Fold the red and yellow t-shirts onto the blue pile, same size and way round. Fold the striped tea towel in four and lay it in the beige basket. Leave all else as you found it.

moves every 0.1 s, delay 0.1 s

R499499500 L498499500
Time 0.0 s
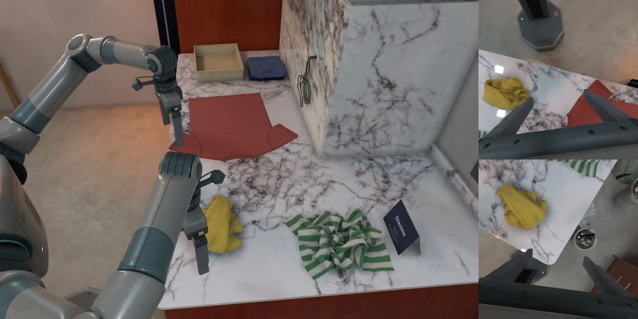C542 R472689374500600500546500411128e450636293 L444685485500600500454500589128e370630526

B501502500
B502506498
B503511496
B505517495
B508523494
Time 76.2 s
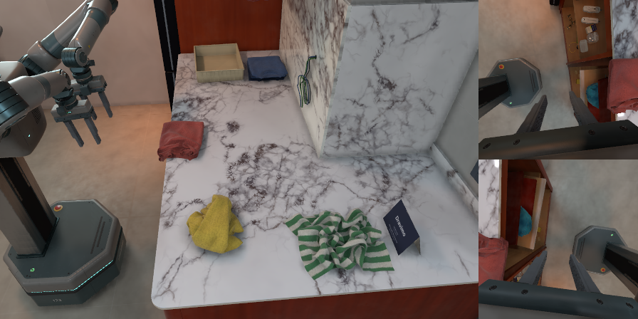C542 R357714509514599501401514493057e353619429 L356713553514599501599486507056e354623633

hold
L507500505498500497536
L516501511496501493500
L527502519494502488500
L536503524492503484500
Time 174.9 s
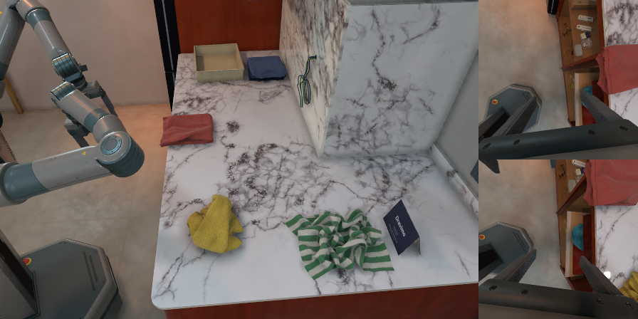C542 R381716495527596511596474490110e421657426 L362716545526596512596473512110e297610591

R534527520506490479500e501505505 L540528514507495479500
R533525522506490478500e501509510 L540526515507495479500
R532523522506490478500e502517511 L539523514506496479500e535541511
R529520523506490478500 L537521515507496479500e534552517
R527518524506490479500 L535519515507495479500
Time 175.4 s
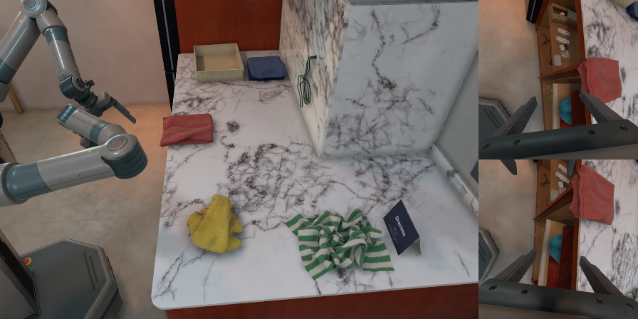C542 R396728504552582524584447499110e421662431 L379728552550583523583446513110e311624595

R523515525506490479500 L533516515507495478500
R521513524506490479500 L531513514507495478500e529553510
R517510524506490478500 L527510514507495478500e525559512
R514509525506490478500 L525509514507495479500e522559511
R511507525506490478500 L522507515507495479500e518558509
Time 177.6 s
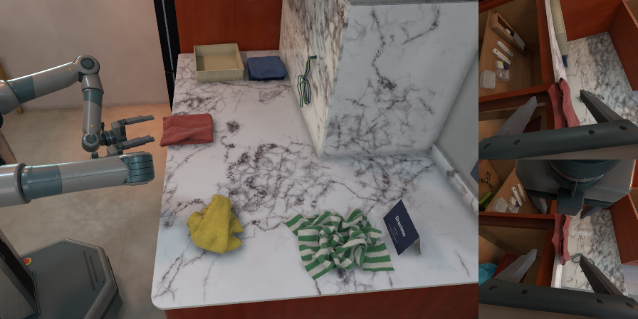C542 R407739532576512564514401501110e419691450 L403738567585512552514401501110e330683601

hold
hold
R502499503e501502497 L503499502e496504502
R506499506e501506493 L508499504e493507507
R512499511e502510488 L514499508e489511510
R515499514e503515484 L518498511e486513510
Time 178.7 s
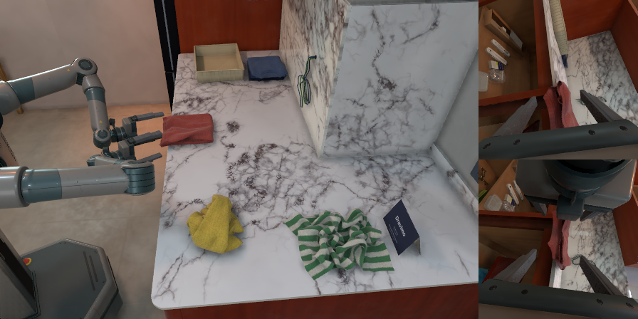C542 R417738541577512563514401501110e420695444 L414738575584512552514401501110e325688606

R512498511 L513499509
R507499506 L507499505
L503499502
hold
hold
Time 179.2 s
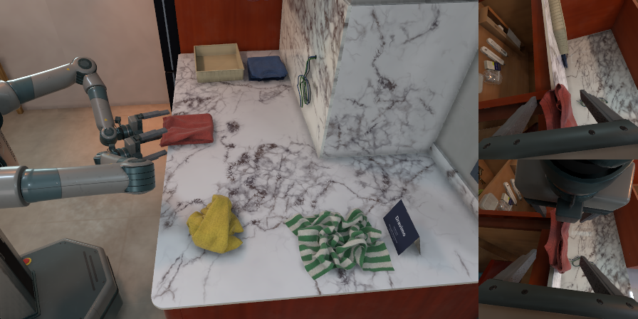C542 R420738544576512564514401501110e420694444 L418738577584512552514401501110e324688606

hold
R499499499500500499492 L499499499500500500492
hold
R499499499500500500492 L499499499500500500492
L499499499500500500492
R499499499500500500492 L499499499500500500492
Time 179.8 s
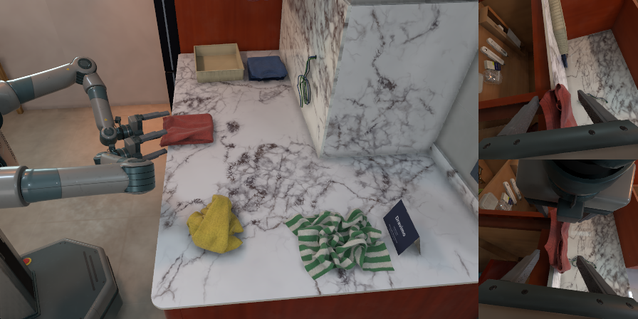C542 R420738544576512564514401501094e420694444 L418738577584512552514401501094e324687606

L499499499500500500492
R499499500500500500492 L500499500500500500492
L500499500500500500492
R499499500500500500492 L499499500500500500492
L499498499500500500492
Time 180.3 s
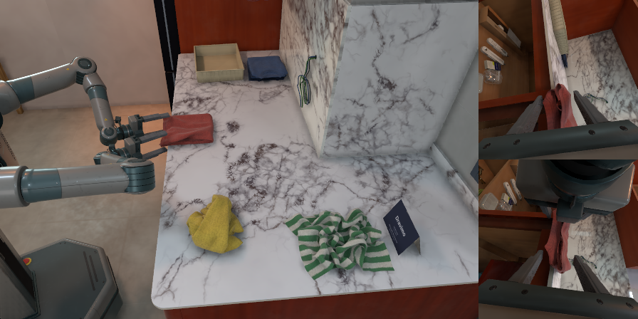C542 R420738544576512564514401501070e420694444 L418738577584512552514401501074e324687606

R500499499500500500492 L499498499500500500492
L499498499500500500492
R500499499500500500492 L499499499500500500492
L499499499500500500492
R499498499500500499492 L500499499500500500492
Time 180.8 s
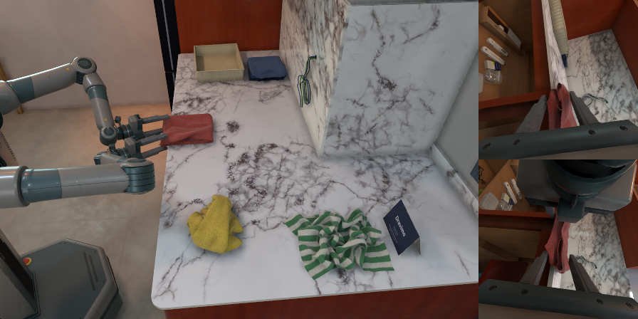C542 R421738544576512564514401501054e420694444 L418738577584513552514401501054e324687606

L500499499500500500492
R499499499501500500492 L500499499500500500492
L499499500500500500492
R499499499500500500492 L499499500500500500492
L499499500500500499492
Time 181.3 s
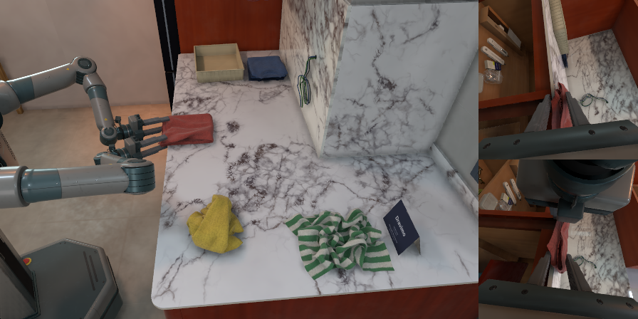C542 R421738544576511564514401501030e420694444 L418738577584513552514401501034e324687606

R499499500500500500492 L499499499500500499492
L499499499500500500492
R499499500500500500492 L499499499501500500492
R499499499 L499499499501500500492
R499499499500500500494 L499499499500500500492
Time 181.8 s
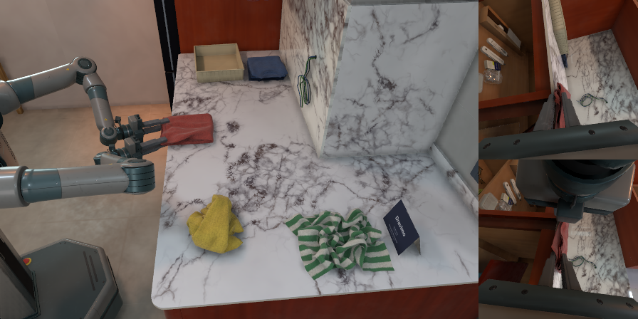C542 R420738544576511564514401501014e420694444 L418738577584512552514401501015e324688606

L499499500500500500494
R500499499500500500497 L499499500500500500495
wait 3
R499499500500500500497 L499499499500500500497
hold
L499500499500500500497
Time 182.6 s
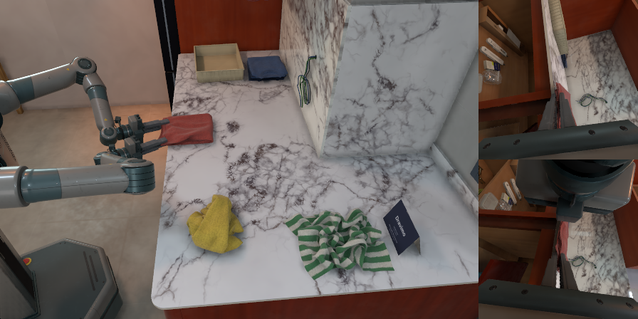C542 R421738544576511564514401501007e420694444 L418738577585512552513401501008e324688606

hold
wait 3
L500499499500500501500
R500496499500500502500 L500495499500500503500
R502489499500500505500 L502489499500500506500
R506478499500500510500 L505479500499500510500
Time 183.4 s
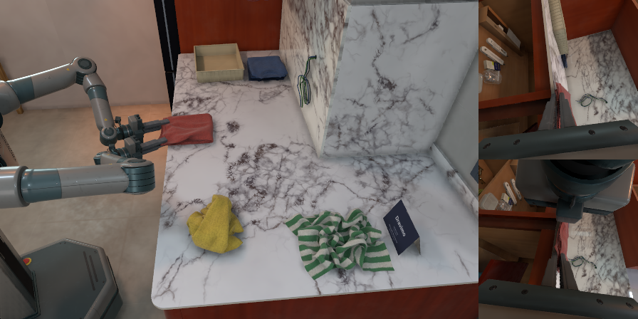C542 R421738544576513564515401501007e420693443 L418738577584513552515401501008e324686606

R509467500499500515500e506464481 L508467500499500515500e499454500
R512460500499500519500e506455476 L510460501499500519500e499442497
R513457500498500521500 L511456500499500522500
R511456500498500523500 L511456500498500523500
R509456500499500523500 L510455499498500523500
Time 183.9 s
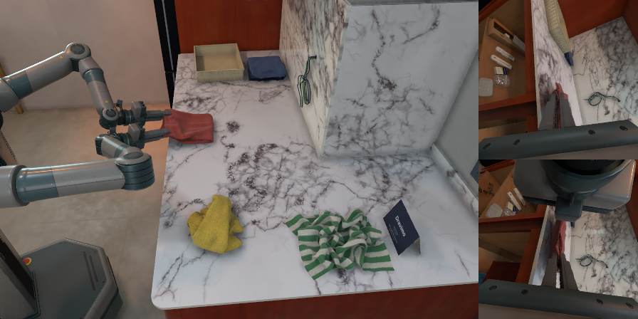C542 R426724544571532563538408503007e423676433 L422724578578534552539408502007e323664605

R506456500499500523500e498455475 L507456499498500523500
R504457499499500523500 L504456498498500523500
R501456499499500523500 L501457499498500523500
R500457499499499523500 L500458499498500523500
R499458500498499523500 L500459499498500523500e505463476
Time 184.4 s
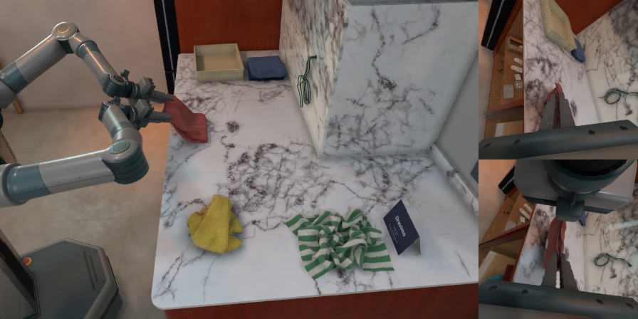C542 R428706544556555562567426505007e421658424 L425705578562560551567426505007e322643598

R499459500498500523500 L499459499498500523500
R496460500499500523500 L497459498498500523500
R493461499499500523500 L493461499498500523500
R490465499499500521500 L491465498498500521500
R490471499499499518500 L490472498499500517500
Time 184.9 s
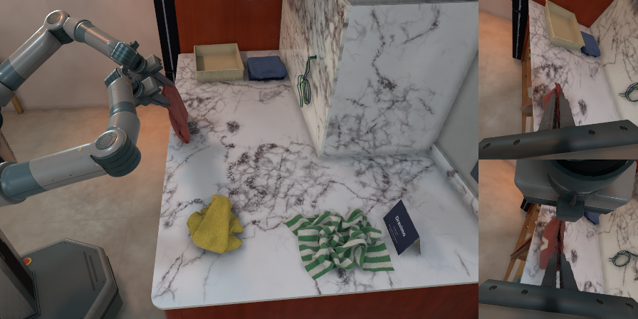C542 R428689544534572560588453506007e419648421 L425688578538579549588453507007e326631587

R491480500499499512500 L491481498500500512500
R495489500500500507500 L494490499500500506500
L497496500
R498499500
hold
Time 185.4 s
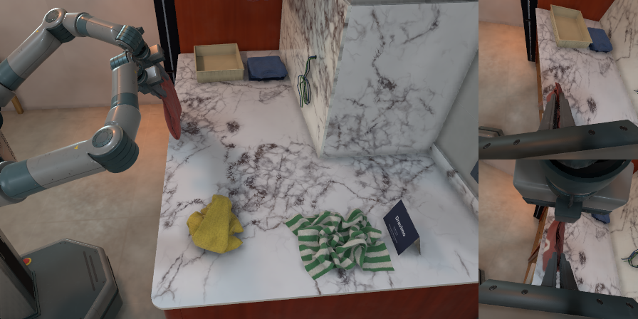C542 R425682544523577560594466507007e418647421 L423682577527584548594466507007e328628583

hold
hold
hold
R498499500
L498499501
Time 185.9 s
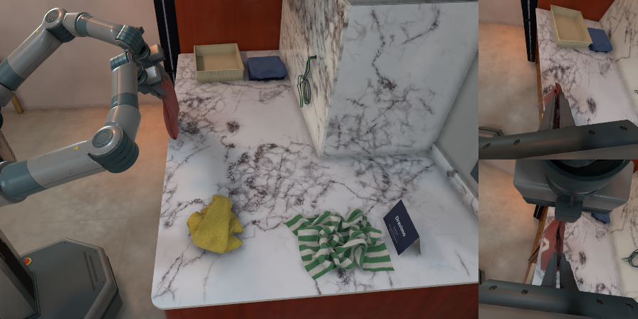C542 R425682544524577560594466507007e418647421 L423682578527584548594466507007e328628583

hold
R498499500
hold
hold
hold
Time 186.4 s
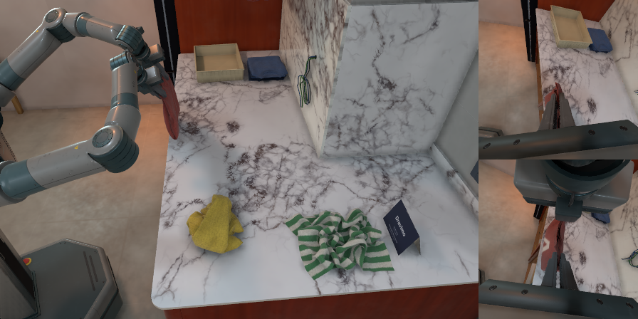C542 R425682544524577560594466507007e418647421 L422682578527584548594465507007e328628584

R499495500e499494502 L499495500e502496497
R499488500e499487502 L499488500e502489497
R499478500e499480502 L499478499e502481497
R498470499e500476503 L498470499e502477498
R498468499e500474503 L498467499e502475498
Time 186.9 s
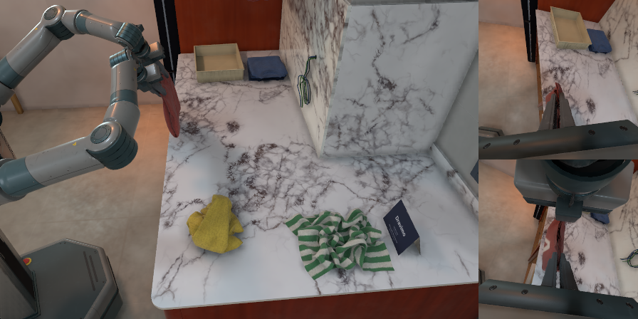C542 R425678545524577560594466507007e418641421 L423678578527584548594466507007e327622583

R498471499e500475503 L498470500e503476499
R499472500e500476503 L499472500e503476499
R499473500e501476503 L499474500e503477499
R499474500e501476502 L499474500e503477499
R498479499e501478502 L498478500e503478500
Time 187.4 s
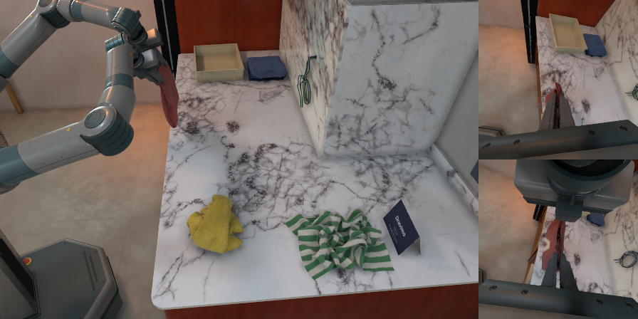C542 R425665545524577560594466507007e417629421 L423665578527584548594466507007e327611583

R498486499e502485501 L498486500e503485501
hold
R499498500
hold
hold
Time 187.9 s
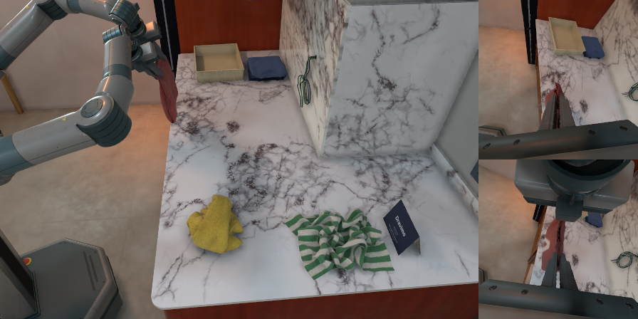C542 R425661544524577560594466507007e418625421 L422661578527584548594466507007e327607583

hold
hold
hold
hold
hold
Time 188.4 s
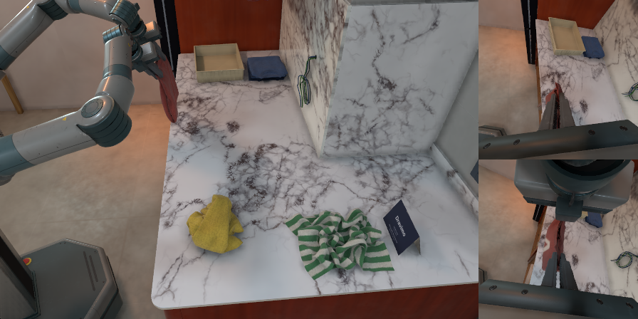C542 R425661544524577560594466507007e418625421 L422661578527584548594465507007e327607583

hold
hold
hold
hold
hold
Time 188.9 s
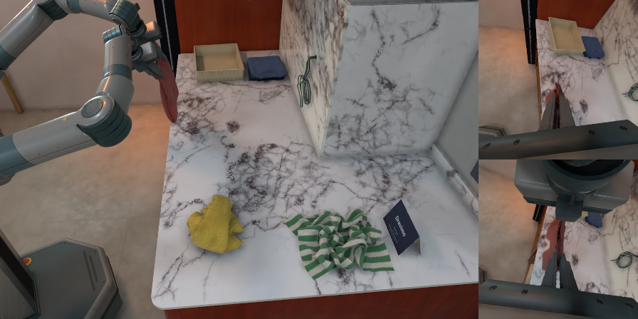C542 R425661544524577560594466507007e418625421 L422661578527584548594466507007e327607583

hold
hold
hold
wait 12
B501501500
B503504498
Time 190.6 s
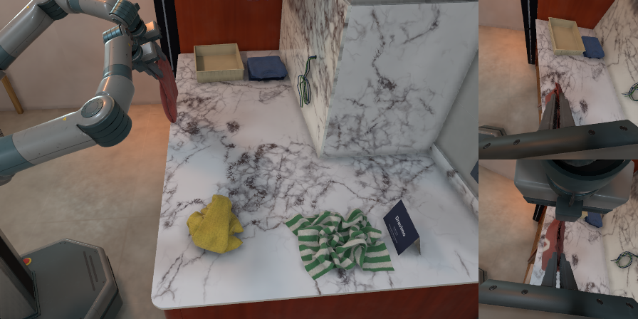C542 R425661544524577560594466507007e418625421 L423661578527584548594465507007e327607584

B507509495
B512515493
B516520491
B519524489
B522528487
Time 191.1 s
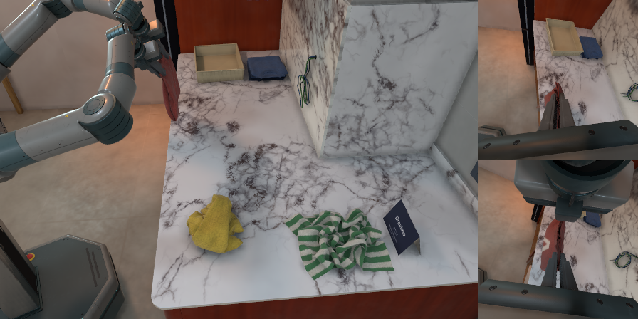C542 R429661550525577559594466504007e418625428 L427661583528583547594466505007e333607593

B526532485
B529536482
B532539480
B535543479
B538546478
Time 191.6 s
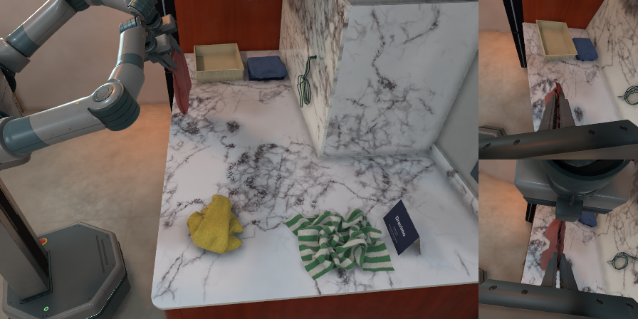C542 R438661563529577557594466498007e420625443 L439661597531583545594465499007e346607614

B540549477
B541551476
B543553474
B545554473
B546556473
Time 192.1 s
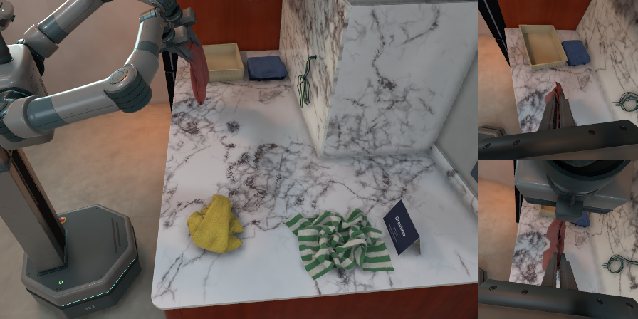C542 R454661583534577554593466490007e425625465 L457661616535584542593465490007e367607641

B546557473
B547557472
B547556472
B546556473
B545555473
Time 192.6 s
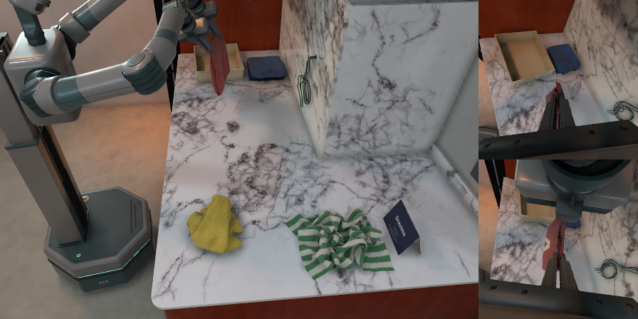C542 R474661602539577551592466480007e433625488 L481661635539584538592466480007e394607670

B544554474
B543552475
B541550476
B539548477
B537545478
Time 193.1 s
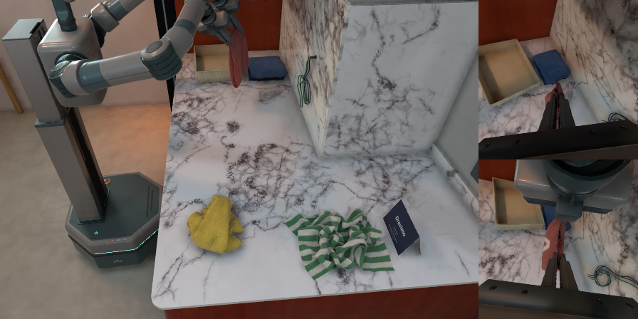C542 R493661618544577547590466471007e441625508 L503661650543584534590466472007e420607693

B534542479
B531538481
B528534484
B525530486
B521526487
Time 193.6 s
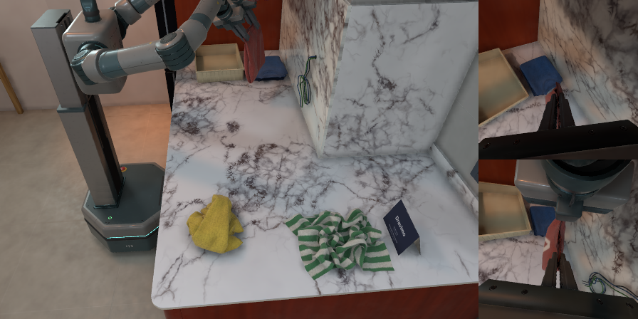C542 R509661629547577543587466465007e449625522 L521661660545584531587466465007e440607708

B517522489
B513518492
B510513494
B506507496
hold
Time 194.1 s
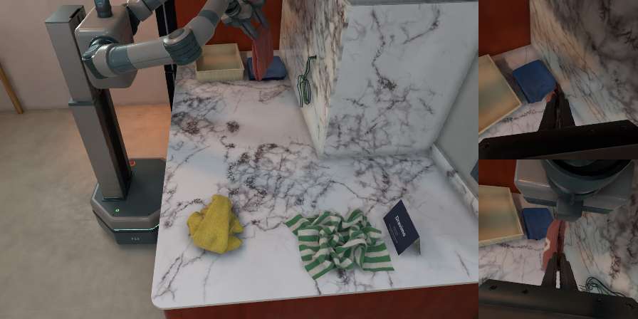C542 R516661634549577542586466462007e452625528 L530661664546584529586466463007e449606713

hold
hold
hold
hold
hold
